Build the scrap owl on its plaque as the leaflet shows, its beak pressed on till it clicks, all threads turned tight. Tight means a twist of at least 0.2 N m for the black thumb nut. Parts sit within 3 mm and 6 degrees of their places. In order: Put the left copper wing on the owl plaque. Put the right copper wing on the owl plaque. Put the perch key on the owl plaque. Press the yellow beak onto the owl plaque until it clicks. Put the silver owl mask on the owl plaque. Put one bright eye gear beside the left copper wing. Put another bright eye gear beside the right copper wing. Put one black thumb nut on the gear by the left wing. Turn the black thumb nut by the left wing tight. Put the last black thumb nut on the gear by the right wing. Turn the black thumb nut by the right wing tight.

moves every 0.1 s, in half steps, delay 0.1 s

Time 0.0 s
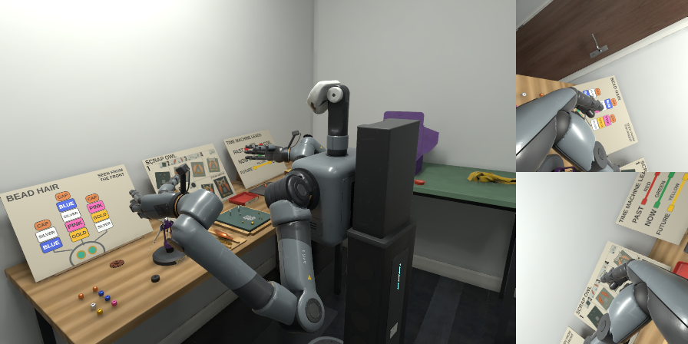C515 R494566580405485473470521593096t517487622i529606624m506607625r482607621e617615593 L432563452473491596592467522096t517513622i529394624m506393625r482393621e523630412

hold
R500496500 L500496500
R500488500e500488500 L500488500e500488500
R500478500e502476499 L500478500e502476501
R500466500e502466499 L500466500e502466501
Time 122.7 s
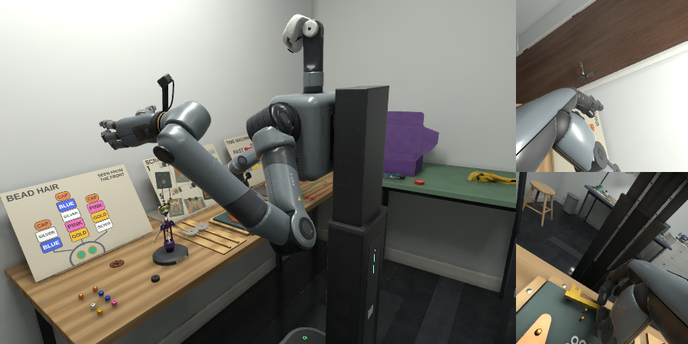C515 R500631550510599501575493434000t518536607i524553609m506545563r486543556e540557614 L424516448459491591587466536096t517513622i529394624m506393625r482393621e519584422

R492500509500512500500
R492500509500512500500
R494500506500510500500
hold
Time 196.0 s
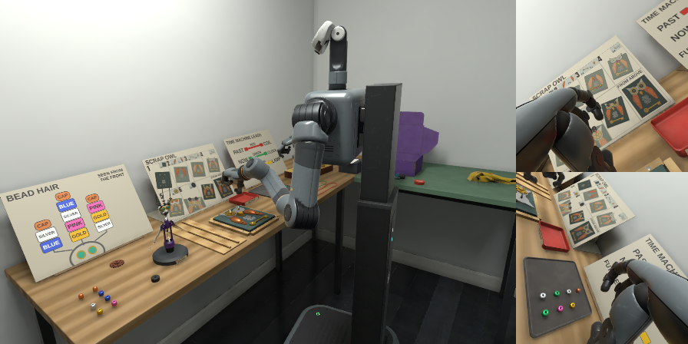C515 R541602676488599508401488499029t517515608i527577609m506543575r487540566e648565632 L468612588471590533571543445029t517485608i527423609m506456575r487460566e532596477

R534602515490534488500
R519594509491528490500
R510582505494520494500
R504564501
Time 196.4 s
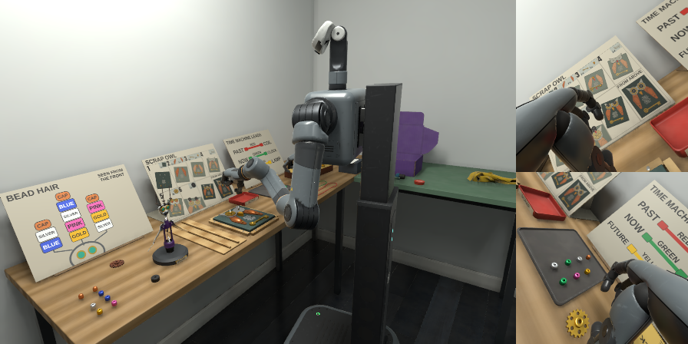C515 R549624679497600501403497525029t517515608i527577609m506543575r487540566e648571626 L468612588471590533571543445029t517485608i527423609m506456575r487460566e532596477

R499544498
R499522498
hold
hold
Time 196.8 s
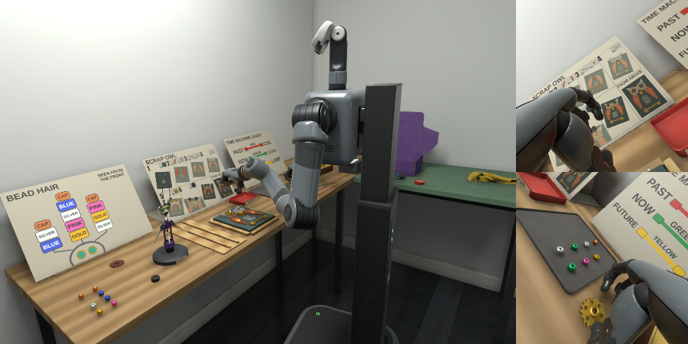C515 R549635680498600500404498529029t517515608i527577609m506543575r487540566e646574624 L468612588471590533571543445029t517485608i527423609m506456575r487460566e532596477

hold
hold
R501498502
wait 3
R502504499
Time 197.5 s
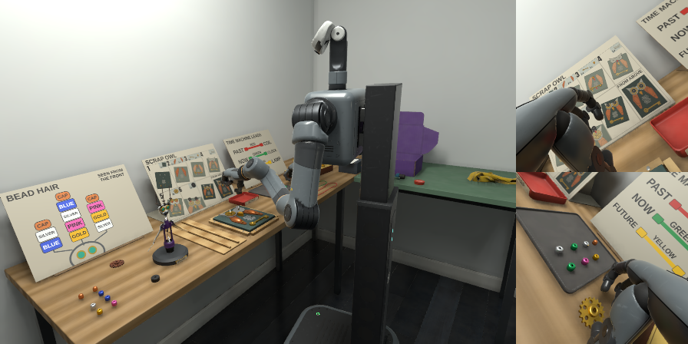C515 R549634680498600500404498529029t517515608i527577609m506543575r487540566e646574624 L468612588471590533571543445029t517485608i527423609m506456575r487460566e532596477

R502508499
R502510499
R500510500
R500512500
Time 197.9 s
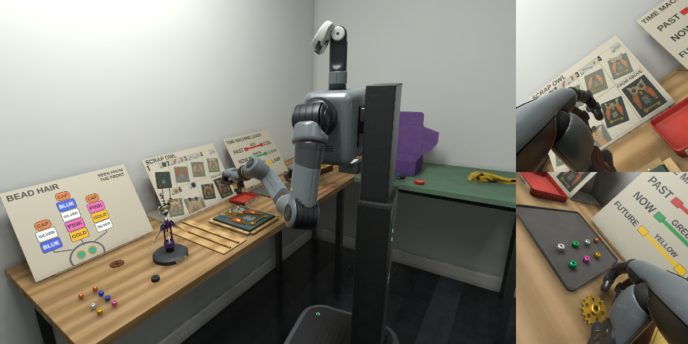C515 R550636680498600500404498529029t517515608i527577609m506543575r487540566e646574623 L468612588471590533571543445029t517485608i527423609m506456575r487460566e532596477

R500512500
R500510500
R500508500
R500506500
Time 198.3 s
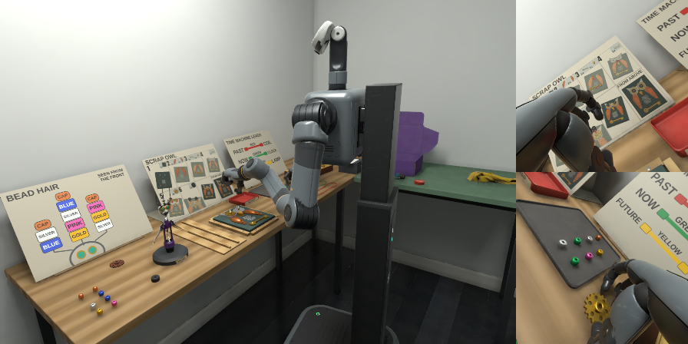C515 R550639680498600500404498529029t517515608i527577609m506543575r487540566e645575623 L468612588471590533571543445029t517485608i527423609m506456575r487460566e532596477

R500506500
R500506500
R500506500
R500504500
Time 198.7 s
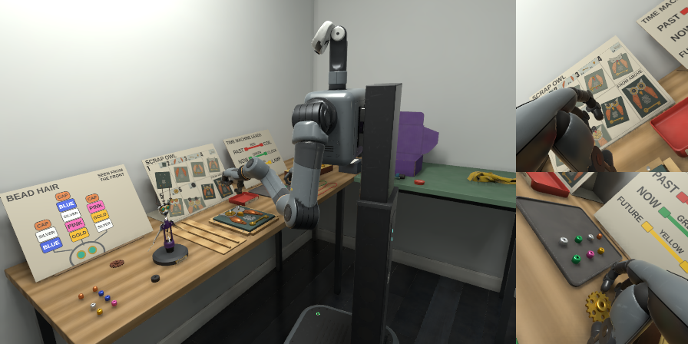C515 R550640680498600500404498529029t518515608i527577609m506543575r487540566e645576623 L468612588471590533571543445029t517485608i527423609m506456575r487460566e532596477

R500500500
hold
hold
hold
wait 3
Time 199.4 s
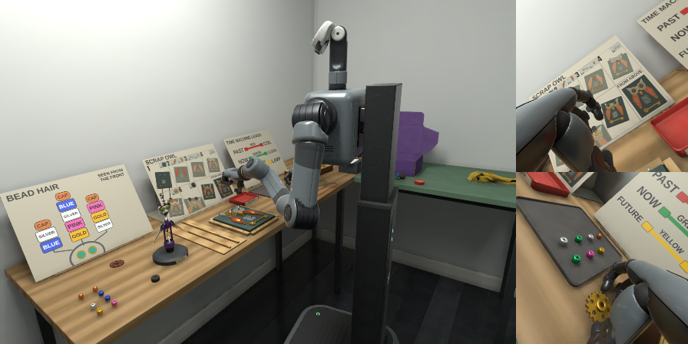C515 R550640680498600500404498529029t518515608i527577609m506543575r487540566e645576623 L468612588471590533571543445029t517485608i527423609m506456575r487460566e532596477

Rt500503500i500497500
Rt499508500i499492500
Rt500507500i500496500
Rt500503499i500498499m500500499r500500499
Rt501502499i500498499m500500498r500500498
Rt501503499i500497499m500500497r500500497
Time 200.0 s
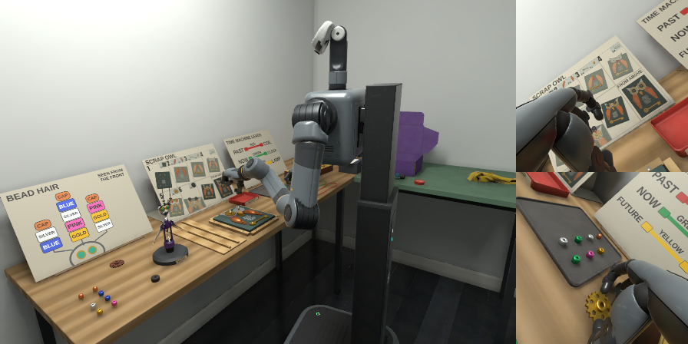C515 R550640680498600500404498529022t517520608i526574608m506543574r487540566e645576623 L468612588471590533571543445029t517485608i527423609m506456575r487460566e532596477

Rm500500497
Rr500501498
Rt501504499i500496499m500500498r500501498
R500498500t501505499i500495499m500501498 L501500496
R500478500m500500498r500500498 L501500477496494501500
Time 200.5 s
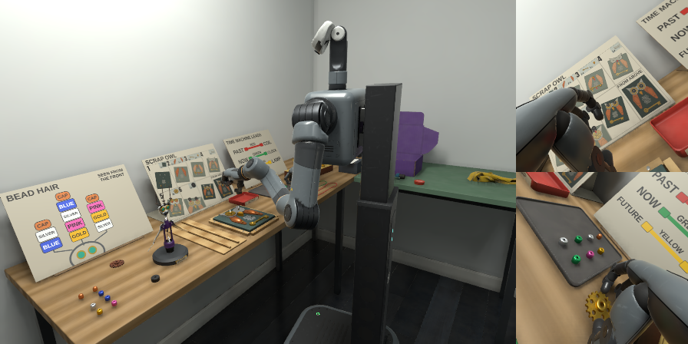C515 R550640680498600500404498529022t517519607i526573608m506543571r487541562e645576623 L468612587471590533571543445029t517485608i527423609m506456575r487460566e532596477

R497452497500502500500 L504502453490488503500
R482432481500506500500t500507498i499493498m500500498r500500498 L507504427485482505500
R463428461500510500500 L509504405483478505500
R440448439502512499500t500508498i499492497m500500498r500501498 L509506391487476504500e558474443
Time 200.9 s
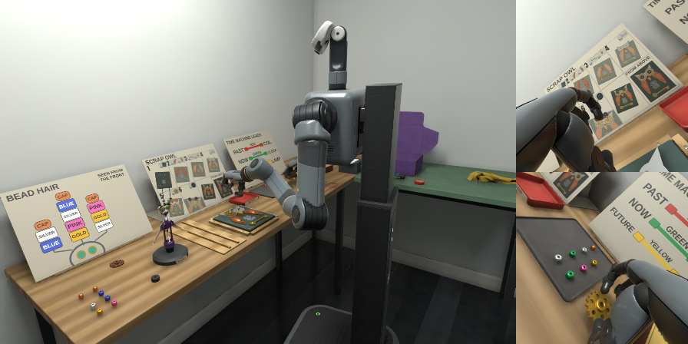C515 R547629677498600500405498532022t517520607i526573609m506544568r487541560e646574623 L469613575466591522576541449029t517485608i527423609m506456575r487460566e537594472

R421474419502512499500t501509498i499491497m500501498r500501498 L508508383491474505500e566462434
R413488413500514500500 L507508379497474503500
R413496412500514500500t502510498i499490497m500501498r500501498 L509506376502476499500
R415500411500512500500 L509506376506478498500
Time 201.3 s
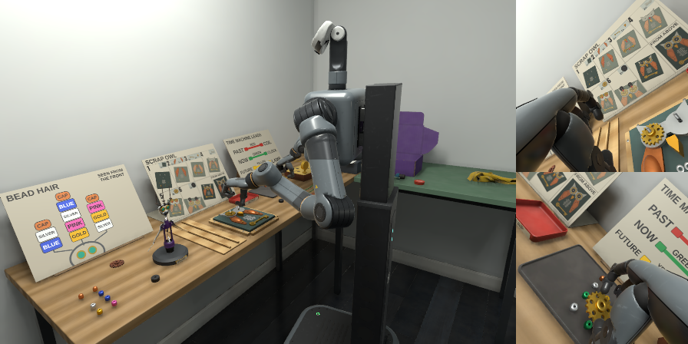C515 R530623660498600500409498541023t516520608i526573609m506545566r487542558e638583619 L471614548461591511583540462029t517485608i527423609m506456575r487460566e552586458

R415500411500512500500 L509508376508478498500
R415500411500514500500m500500498r500500499 L507508377510478497500e583424464
R415500411500514500500 L501508379510478499500e577428479
R413498412500512500500 L487506381508478500500e560442490
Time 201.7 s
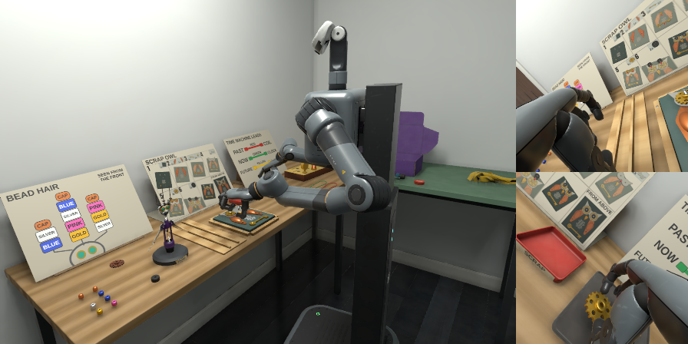C515 R511623640499600500414499551023t517520608i526573609m506545564r486543557e621594613 L473615521461591511589541479029t517485608i527423609m506456575r487460566e571570447

R415498413502512499500 L469506384508478498500
R415500411500514500500e411514487 L446504391510478497500
R416500410501514502500e412504520 L429500402508478498500
R429500404501514502500e418496531 L416498410503476497500
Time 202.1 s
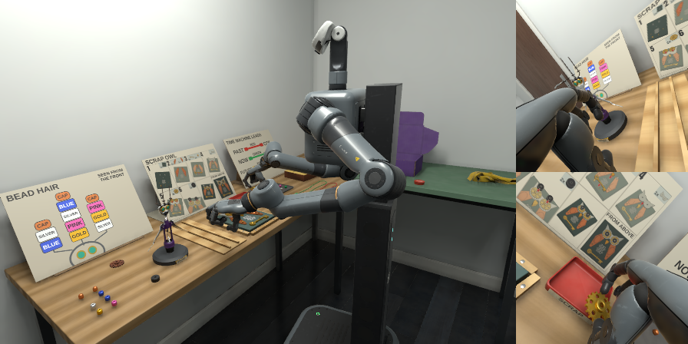C515 R492623621499600500420499560023t517520608i526573609m506545563r486543557e602599608 L464616496461591511592540497029t517485608i527423609m506456575r487460566e579561444

R450500396500514500500e422490532 L412498416498474494500
R485500390500512500500e442488522 L411498418492474494500
R511502390500512500500e459492508 L411498420488474495500
R496506403498512501500e452496481 L420496428484476496500
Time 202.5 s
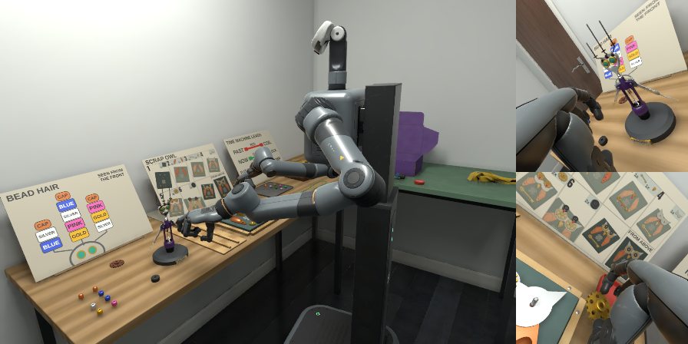C515 R484623597499600501426498567023t517520608i526573609m506545563r486543557e585598614 L444615476463593502592537513029t517485608i527423609m506456575r487460566e564561438

R470508421498510501500e441496457 L430496440482478497500
R459508441498506501500e447494457 L444498452487486498500
R465506460e460492470 L458500465
R482502481 L480498481
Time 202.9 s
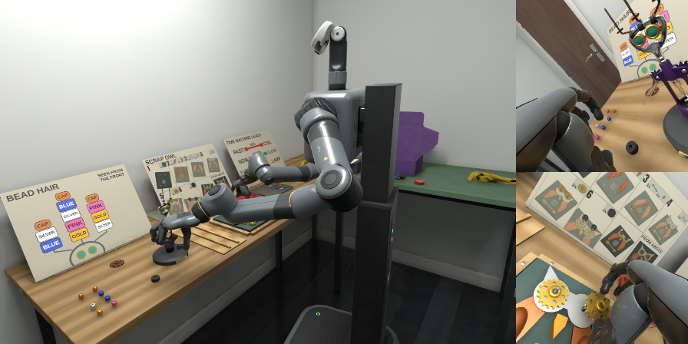C515 R478625581499600501431498572023t517520608i526573609m506545563r486543557e574596608 L430615463465593489591536521029t517485608i527423609m506456575r487460566e550562435

R496500495
hold
hold
hold
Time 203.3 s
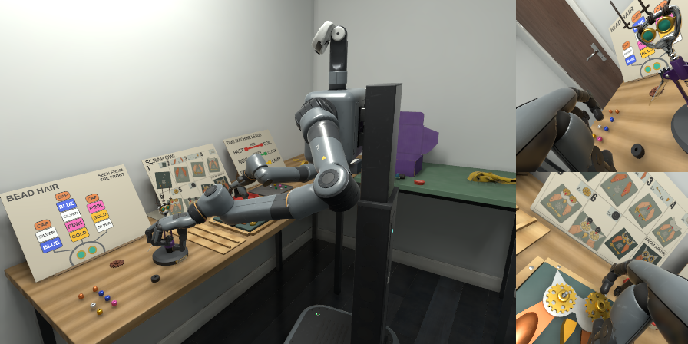C515 R477625580498600501431498572023t517520608i526573609m506545563r486543557e572596606 L429614462465593489591537521029t517485608i527423609m506456575r487460566e548562435

hold
L500502500
L501502502
hold
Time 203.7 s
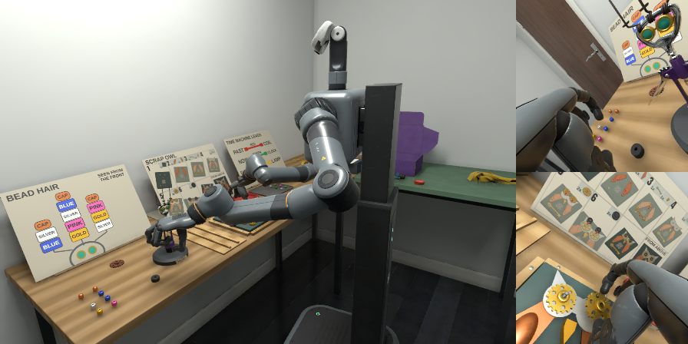C515 R477625580498600501431499572023t517520608i526573609m506545563r486543557e572596606 L429615462465593488591537521029t517485608i527423609m506456575r487460566e548562435

hold
hold
R501500502501500498500
R501502502503500497500
R501506502
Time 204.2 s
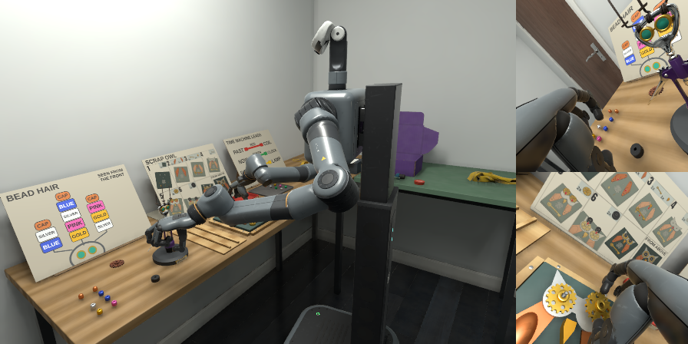C515 R477625580499600501431499572023t517520608i526573609m506545563r486543557e572596606 L429615462465593488591537521029t517485608i527423609m506456575r487460566e548562435

R501508502
hold
hold
R500500500
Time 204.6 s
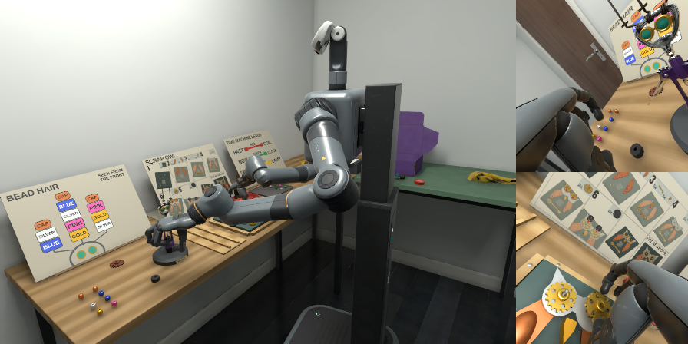C515 R477627580500600502431498572023t517520608i526573609m506545563r486543557e571596606 L429615462465593488591537521029t517485608i527423609m506456575r487460566e548562435

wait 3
R502500499500498500500
R502502499
R500506500
R500508500
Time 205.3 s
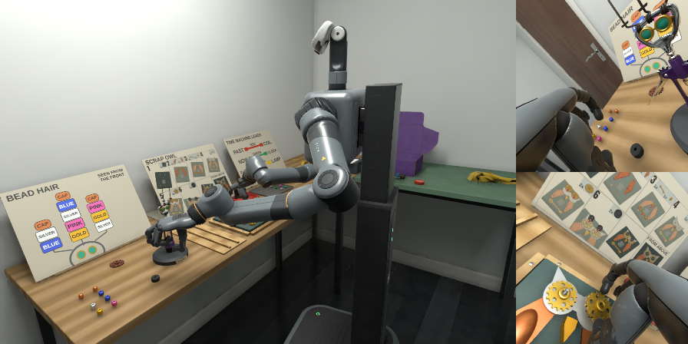C515 R477627580500600502430498571023t517520608i526573609m506545563r486543557e572596606 L429615462465593488591537521029t517485608i527423609m506456575r487460566e548562435

R500508500
R500498500
R500494500
hold
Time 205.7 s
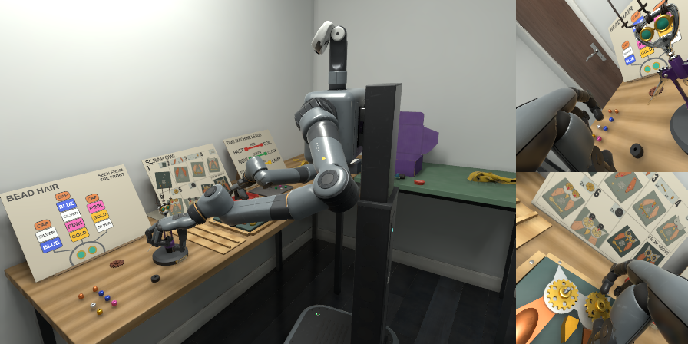C515 R477628580500600502430499571023t517520608i526573609m506545563r486543557e572596606 L429615462465593488591537521029t517485608i527423609m506456575r487460566e548562435

hold
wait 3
R500498500499500502500
R500496500
R500498500499502502500
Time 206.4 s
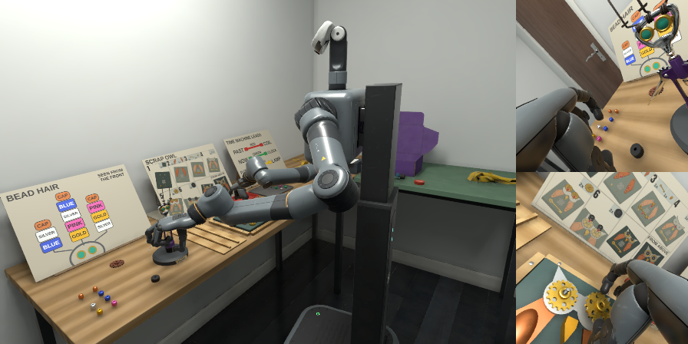C515 R477628580499600501430498571023t517520608i526573609m506545563r486543557e572596606 L429615462465593488591537521029t517485608i527423609m506456575r487460566e548562435

R501504502
R501508502500500500500
R500510500
R500512500
